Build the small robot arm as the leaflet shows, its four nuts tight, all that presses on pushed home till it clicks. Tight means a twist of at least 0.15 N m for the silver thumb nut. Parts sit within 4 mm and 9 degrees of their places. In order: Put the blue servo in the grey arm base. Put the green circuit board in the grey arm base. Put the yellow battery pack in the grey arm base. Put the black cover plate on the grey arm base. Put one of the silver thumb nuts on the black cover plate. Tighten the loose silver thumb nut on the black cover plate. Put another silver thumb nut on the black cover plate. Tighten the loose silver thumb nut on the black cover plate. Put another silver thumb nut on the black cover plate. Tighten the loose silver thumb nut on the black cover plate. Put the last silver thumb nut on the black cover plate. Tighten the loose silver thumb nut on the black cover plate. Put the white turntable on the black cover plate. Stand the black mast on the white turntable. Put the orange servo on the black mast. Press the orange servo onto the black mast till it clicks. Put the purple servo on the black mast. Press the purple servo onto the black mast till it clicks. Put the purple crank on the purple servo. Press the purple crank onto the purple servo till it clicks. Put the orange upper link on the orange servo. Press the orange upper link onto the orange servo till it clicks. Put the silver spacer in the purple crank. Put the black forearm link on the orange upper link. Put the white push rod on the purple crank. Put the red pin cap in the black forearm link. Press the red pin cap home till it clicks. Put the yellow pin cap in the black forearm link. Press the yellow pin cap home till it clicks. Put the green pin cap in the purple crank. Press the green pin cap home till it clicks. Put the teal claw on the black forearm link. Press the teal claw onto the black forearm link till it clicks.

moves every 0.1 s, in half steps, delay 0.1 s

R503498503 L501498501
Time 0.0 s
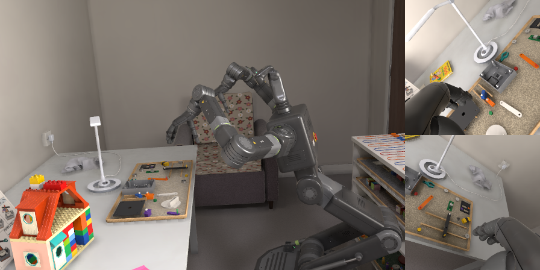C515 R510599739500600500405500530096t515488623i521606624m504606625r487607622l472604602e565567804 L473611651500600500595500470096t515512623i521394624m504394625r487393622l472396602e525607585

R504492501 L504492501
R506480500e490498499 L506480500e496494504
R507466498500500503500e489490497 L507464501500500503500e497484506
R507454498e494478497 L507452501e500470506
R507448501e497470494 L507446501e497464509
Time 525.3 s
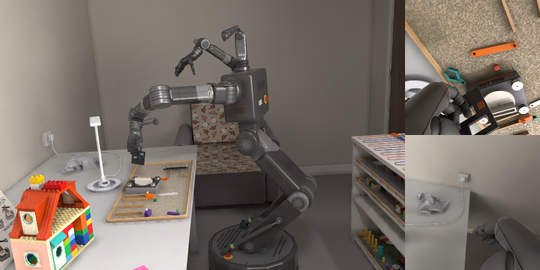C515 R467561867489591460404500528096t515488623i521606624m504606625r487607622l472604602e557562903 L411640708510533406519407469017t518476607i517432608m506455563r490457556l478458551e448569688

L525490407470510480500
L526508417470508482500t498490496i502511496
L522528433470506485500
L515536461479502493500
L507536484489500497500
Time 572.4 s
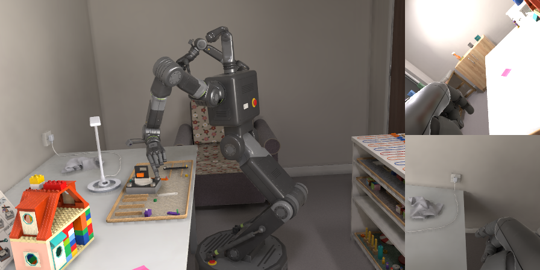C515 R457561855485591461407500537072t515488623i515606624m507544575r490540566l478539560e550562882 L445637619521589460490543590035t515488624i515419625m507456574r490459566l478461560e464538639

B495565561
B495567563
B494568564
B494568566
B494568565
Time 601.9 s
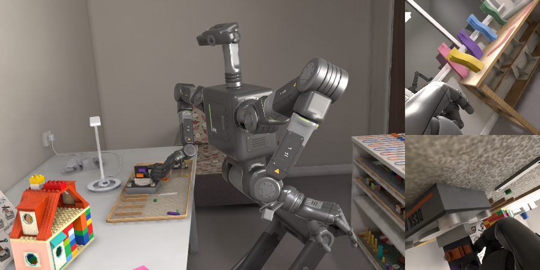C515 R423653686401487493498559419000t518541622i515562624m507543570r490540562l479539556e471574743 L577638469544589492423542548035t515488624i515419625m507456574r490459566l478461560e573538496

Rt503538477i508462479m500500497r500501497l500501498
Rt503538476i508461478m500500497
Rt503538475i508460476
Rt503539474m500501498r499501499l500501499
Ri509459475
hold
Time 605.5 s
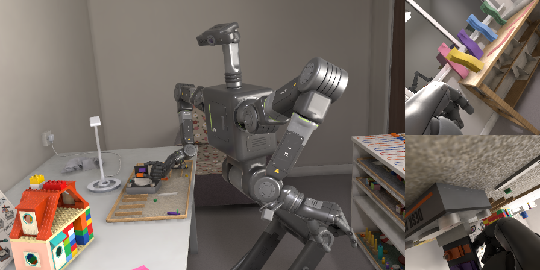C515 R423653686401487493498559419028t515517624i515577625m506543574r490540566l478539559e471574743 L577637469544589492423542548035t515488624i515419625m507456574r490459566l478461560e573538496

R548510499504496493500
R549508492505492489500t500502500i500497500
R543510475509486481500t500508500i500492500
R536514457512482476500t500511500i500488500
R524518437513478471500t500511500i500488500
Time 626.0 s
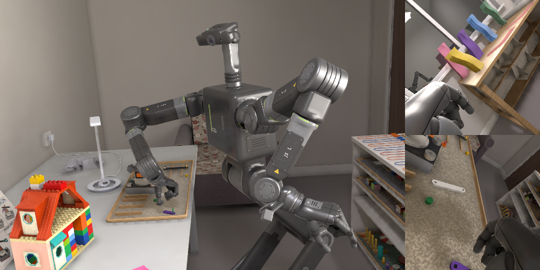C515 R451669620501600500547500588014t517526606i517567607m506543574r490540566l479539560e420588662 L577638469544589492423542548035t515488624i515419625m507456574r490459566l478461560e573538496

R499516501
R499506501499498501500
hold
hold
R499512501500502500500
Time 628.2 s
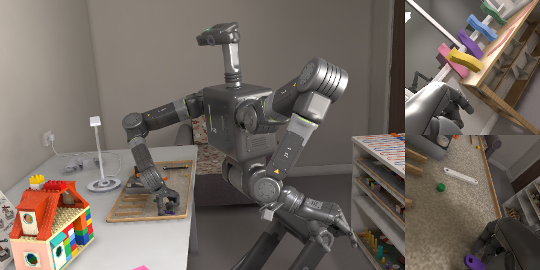C515 R451680620500600500544500590012t517528606i517566608m506543574r490540566l479539560e421595659 L577638469544589492423542548035t515488624i515419625m507456574r490459566l478461560e573538496

Rt500503500i501495500
Ri501495500
Rt500502500i501495500
Rt500502500i500495500
Rt500499499i500499499
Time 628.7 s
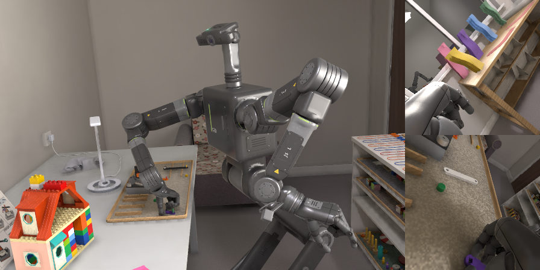C515 R451680620500600500544500590004t517532607i519559608m506543574r490540566l479539560e421595659 L577638469544589492423542548035t515488624i515419625m507456574r490459566l478461560e573538496

Rt500502498i500497498m500500498r500500499l500501499
Rt501505497i501495496m500500497r500500497l500500497
Rt501506498i501494497m500500497l501500497
R501494501t500507497i501492496m500500497r500500497l501500497
R501490501t500503499i501495498m500500497r500500497l501501497
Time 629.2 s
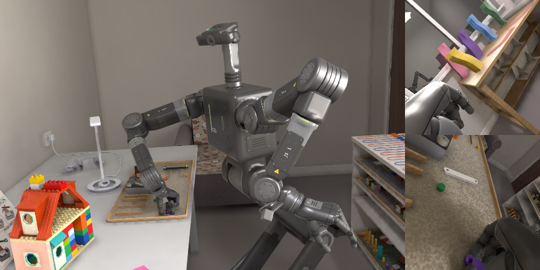C515 R451679620500600500544500590004t518533606i518559608m506543571r490540563l479539557e421595659 L577638469544589492423542548035t515488624i515419625m507456574r490459566l478461560e573538496

R499482501m500500497r500500497
R499478501m500500497r500500497l500500498
R499476501m500500497r500500497l500500498e496482499
R499478501
R499486501m500501497r500501498l500501499
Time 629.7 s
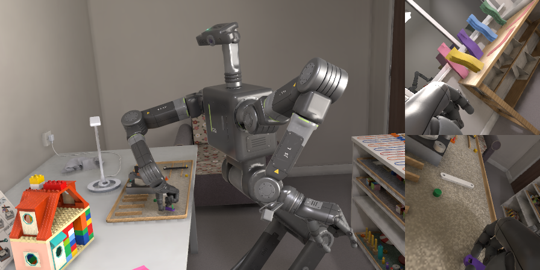C515 R451675620500600500544500590004t518532607i518559608m506543566r490540559l479540553e421593660 L577638469544589492423542548035t515488624i515419625m507456574r490459566l478461560e573538496

R499494501501500499500
hold
Rr499502499l500501499
hold
R500494503497504500500
R499486504494508500500
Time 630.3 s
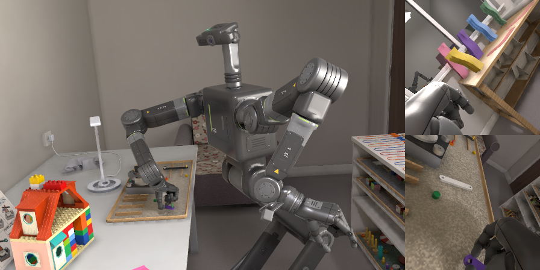C515 R451673620500600500544499590004t518532607i518559608m506544564r490542557l478541552e420591659 L577638469544589492423542548035t515488624i515419625m507456574r490459566l478461560e573538496

R497480509490516499500
R496482513486526498500
R495486520483534498500
R492490528480536498500
R491492536480536500500
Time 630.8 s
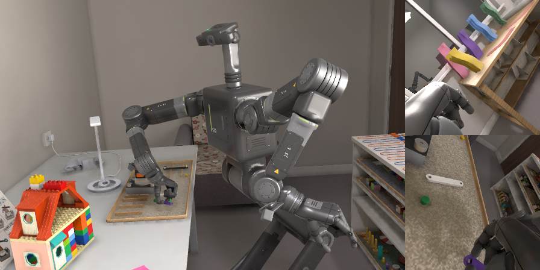C515 R451670623500599489562508578004t518532607i518559608m506544564r490542557l478541552e420589671 L577638469544589492423542548035t515488624i515419625m507456574r490459566l478461560e573538496

R491492541482536502500
R490492546483536503500e522486596
R488494550482534505500e529482600
R487496554483536506500
R489496558485536507500
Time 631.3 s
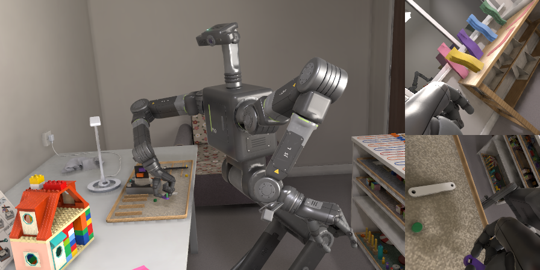C515 R448668633491596474582522553004t518532607i518559608m506544564r490542557l478541552e425586696 L577638469544589492423542548035t515488624i515419625m507456574r490459566l478461560e573538496

R487496563486536509500
R486496567486536512500t499504498
R485496568488534513500
R485494571490534516500
R483494575492534517500
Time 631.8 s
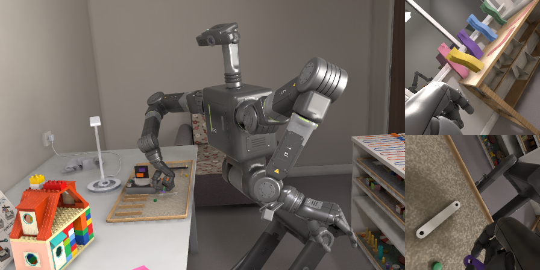C515 R444667649472591469591535521004t517533607i518559608m506544564r490542557l478541552e441583722 L577638469544589492423542548035t515488624i515419625m507456574r490459566l478461560e573538496

R485492577492534520500
R484492581495534523500i501494497
R484490584498532526500t500504497m500501499r500501499
R481488587499528527500t500505497
R479484588501524531500t500504497l500500499
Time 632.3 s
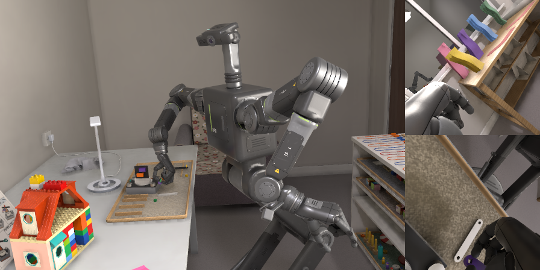C515 R439664670447581476584553493004t517533607i518559608m506545563r490543556l478541552e467577741 L577638469544589492423542548035t515488624i515419625m507456574r490459566l478461560e573538496

R478482587505518535500e615476533
R479480585507512537500t500503498i501495497
R478478578508502538500t500504498i501494497
R479478571508494538500t500503498i501495497
R480478561508486535500t500504498i501494497e583478499
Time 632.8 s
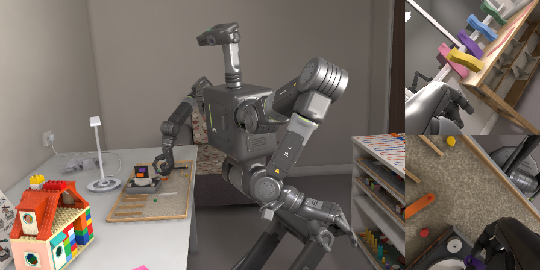C515 R434659692422561486562577488005t517533607i518559608m506545563r490543556l478541551e495570748 L577637469544589492423542548035t515488624i515419625m507456574r490459566l478461560e573538496

R480480550505480532500t500503498i501495497e571482495
R481482537505474530500
R482486530502470527500l501500501
R481488523499466524500
R482490516498466520500e462434491
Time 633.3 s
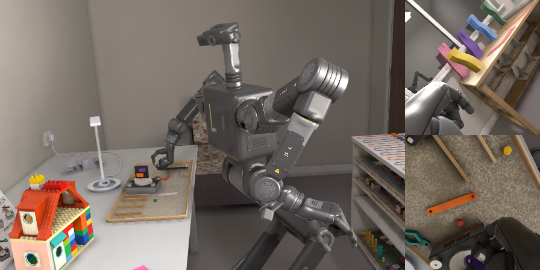C515 R429654702413541472542591500005t517533607i518559608m506545563r490543556l478541551e509564747 L577638469544589492423542548035t515488624i515419625m507456574r490459566l478461560e573538496

R483492512496464516500e429424485
R483494506495464514500t499504498i501494497e413432481
R480494503492464514500t499505497i501493496e415450479
R486498498490462510500t500506497i502492496e422470481
R487500496489462509500t501507496i502491495e433486483
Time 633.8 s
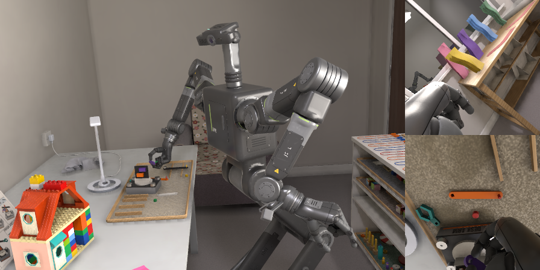C515 R425651704423525442525596508005t517533606i518559608m506545563r490543556l478542551e493548744 L577637469544589492423543548035t515488624i515419625m507456574r490459566l478461560e573538496

R486498495487462507500t500506497i501492496l500500499e447500489
R484500493487462505500t500503498i500495497e453510491
R484500490487462505500e459516494
R486502489486462503500t500504498i501494497
R484502488487462502500t500503498
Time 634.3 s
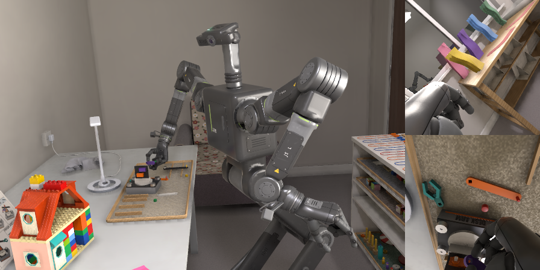C515 R423651701443515419519598505005t517533607i518559608m506545563r490543556l478542551e478548741 L577637469544589492423542548035t515488624i515419625m507456574r490459566l478461560e573538496

R486502486486464500500l500500501
R485502483484464499500
R488504483486464498500
R488504483486466498500
R490502482487472496500
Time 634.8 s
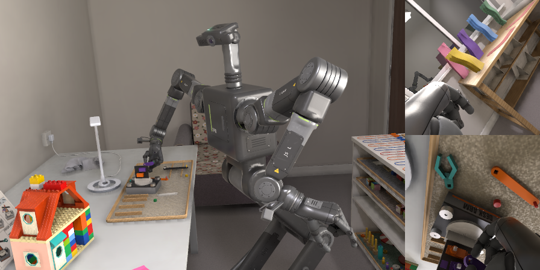C515 R421651697476502403518598498005t517533607i518559608m506545563r490543556l478542551e471558741 L577637469544589492423542548035t515488624i515419625m507456574r490459566l478461560e573538496

R492500476491482497500
R494500478l501500500
R497498486500498500500
hold
hold
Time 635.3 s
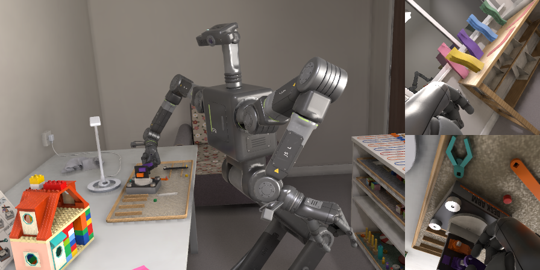C515 R420651693487497401520598495005t517533607i518559608m506545563r490543556l478542551e468565741 L577637469544589492423542548035t515488624i515419625m507456574r490459566l478461560e573538496

R497500500
hold
R497500494501500499500
R497500489503502494500
R498500484504504493500
R498500487506502494500
R497500492504502496500
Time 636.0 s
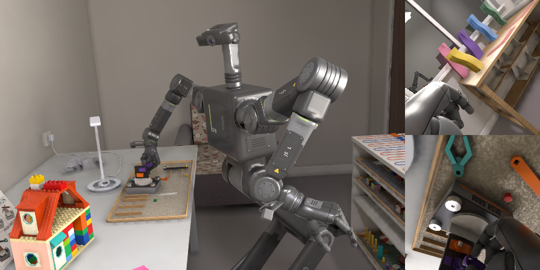C515 R420652691486499401523597496005t517533607i518559608m506545563r490543556l478542551e468564741 L577637469544589491423543548035t515488624i515419625m507456574r490459566l478461560e573538496

hold
hold
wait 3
R500500497
hold
hold
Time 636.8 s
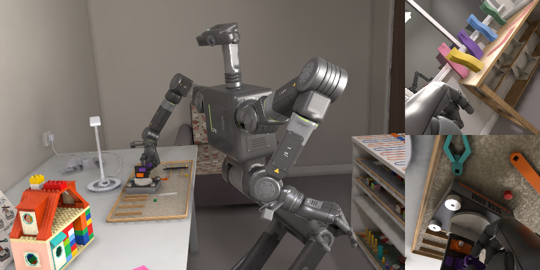C515 R419652690485501401525597498005t517533607i518559608m506545563r490543556l478542551e468564741 L577637469544589492423542548035t515488624i515419625m507456574r490459566l478461560e573538496

hold
R499498499501498501500
R497496497
hold
R499498499
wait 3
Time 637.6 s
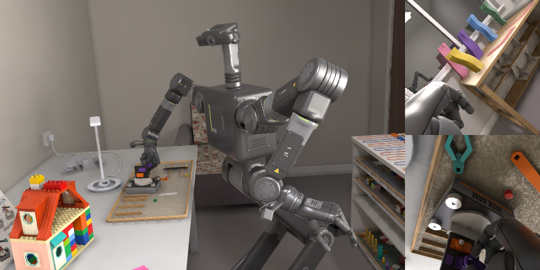C515 R420652690486502401524597498005t517533607i518559608m506545563r490543556l478542551e468563741 L577637469544589491423542548035t515488624i515419625m507456574r490459566l478461560e573538496

R499498499501500499500
R499498499504500498500
R497498497
R498498496
R497500494
R497500494
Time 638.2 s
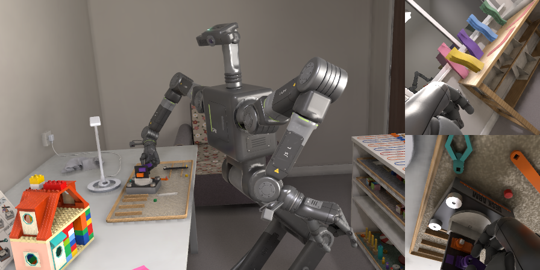C515 R420651689486504401525597500005t517533607i518559608m506545563r490543556l478542551e468563741 L577637469544589491423542548035t515488624i515419625m507456574r490459566l478461560e573538496

R497500494
R500500494
hold
R498500496
hold
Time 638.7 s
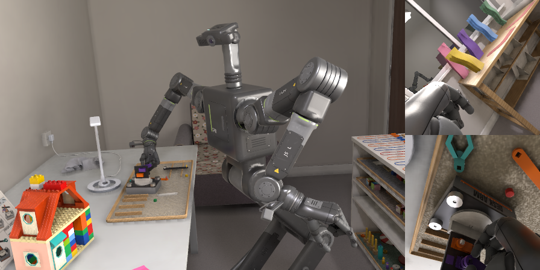C515 R419652689486504401525597500005t517533607i518559608m506545563r490543556l478542551e468563741 L577637469544589491423543548035t515488624i515419625m507456574r490459566l478461560e573538496

hold
hold
R499498499500502500500
R497498497
R498498496
R497498494
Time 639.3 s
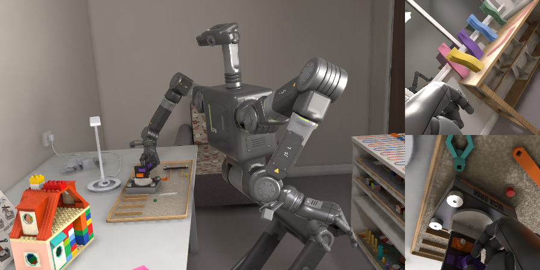C515 R419652688485504401525597500005t517533607i518559608m506545563r490543556l478542551e468563741 L577637469544589491423542548035t515488624i515419625m507456574r490459566l478461560e573538496

hold
R498500496
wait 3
Rt500501499i501497499
Rt501500500i500499500
Rt500499500i500501500
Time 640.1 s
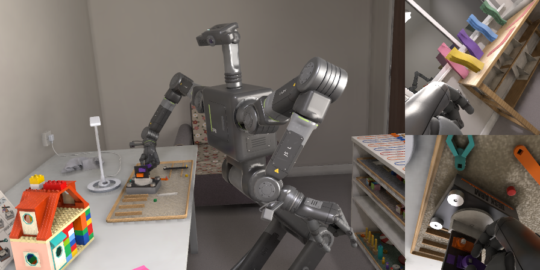C515 R419652688485504401525597500005t517533606i518559608m506545563r490543556l478542551e468563741 L577637469544589491423543548035t515488624i515419625m507456574r490459566l478461560e573538496

Rt500498500i500502500
Rt500497501i500503500
Rt500496500i500503500
Rt500496500i499506500m500499504r500498503l500499501
Rm500498507r500497504l501498505
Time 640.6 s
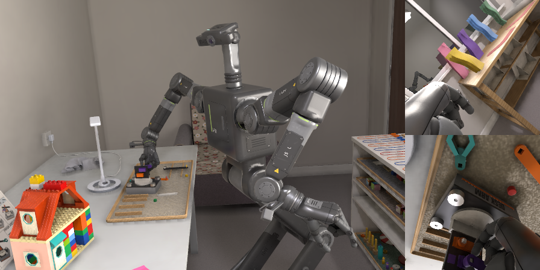C515 R419652687485504401525597500009t518529607i518562608m506545563r490543556l478542551e468563741 L577637469544589492423542548035t515488624i515419625m507456574r490459566l478461560e573538496

Rm500498508r500498506l500499504
R497498500500502500500m500500506
Rm500500504l500500502
Rr500500502
Rr500500502
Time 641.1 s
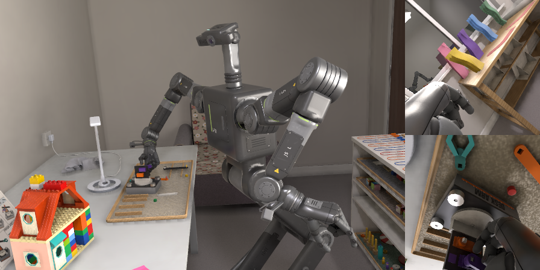C515 R419652687484503401525597499014t518527607i517567608m506543572r490540562l478540555e468563741 L577637469544589492423542548035t515488624i515419625m507456574r490459566l478461560e573538496

Rm500500501r500500502l500500502
Ri500499499r500500502
R499500501r500500502
R500498511l501500501
R502498521
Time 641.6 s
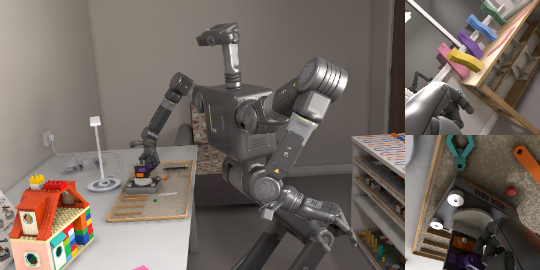C515 R419652688484503401525597499013t518527607i517567608m506543574r490540566l478540558e468563741 L577637469544589491423542548035t515488624i515419625m507456574r490459566l478461560e573538496

R504498528
R504498531l500499501
R502496541
R503496552
R506498558
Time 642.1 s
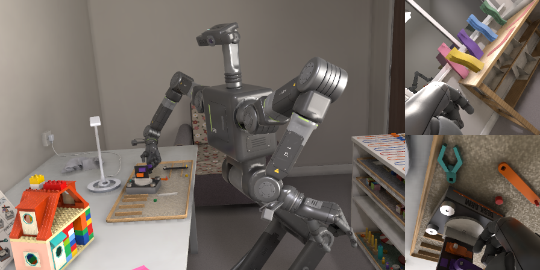C515 R420651697484503401525597499013t518527607i517567608m506543574r490540566l478539560e469561741 L577637469544589492423542548035t515488624i515419625m507456574r490459566l478461560e573538496

R506498555
R502498535
hold
hold
hold
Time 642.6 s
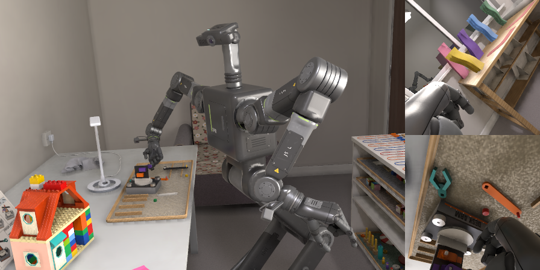C515 R422651706484503401525597499013t518527607i517567608m506543574r490540566l478539560e469561741 L577637469544589491423543548035t515488624i515419625m507456574r490459566l478461560e573538496

R499498499
hold
Rt500498504i499504506m500500504r500500501
Rt500488513i498516515m499505522r500496511l501499504
Rt501474517i500528516m498527543r498511540l501500525
Rt498468512i502531509m498552544r495546553l497524545
Rt499474503i504518502m499551526r497565539l493555540
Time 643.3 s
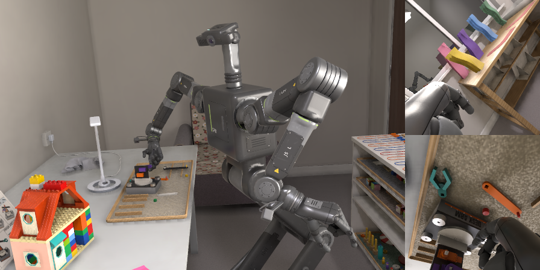C515 R422651706484503401525597499052t518508623i516591625m504557610r489542596l480536578e469561741 L577637469544589491423543548035t515488624i515419625m507456574r490459566l478461560e573538496

Rt497487498i504508499m500534507r499553513l493559516
Rt499495498i503503499m500517499r502522499
Rm500508499r501509498l500514494
hold
Rl499507497
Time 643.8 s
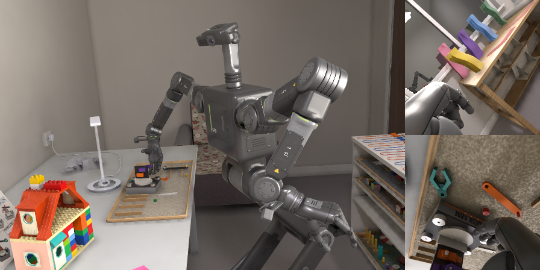C515 R422651706484503401525597499096t515488623i521606624m504606625r487605622l473597606e469561741 L577637469544589491423543548035t515488624i515419625m507456574r490459566l478461560e573538496

Rl499506497
hold
Rt500504501i500497501m500499500r500498500l499500500
R500500497496504493500t500513502i500488502m500493500r500493500l500495503
R503498494492508482500t500518501i500483501m500488500r500488500l500492504
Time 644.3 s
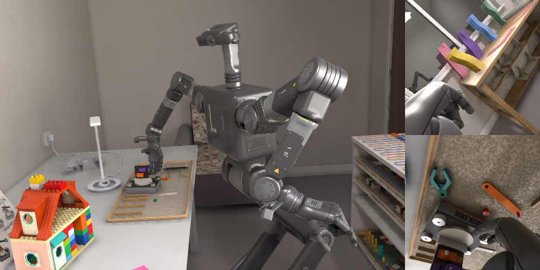C515 R422650706484503401525597499096t515490623i521604624m504605625r487605621l472603603e469561741 L577637469544589491423543548035t515488624i515419625m507456574r490459566l478461560e573538496

R504498493489514473500t499515500i500486500m500488500r500488500l501493504
R507494493488518469500t499512500i500489500m500488500r500488500l501492504
R510494493487518468500i500494500m500488500r500487500l500491503
R511492491487518468500i500499500m500494500r500494500l500491502
R512494490487520468500t501515499i500494500m500499500r500495500l500493501
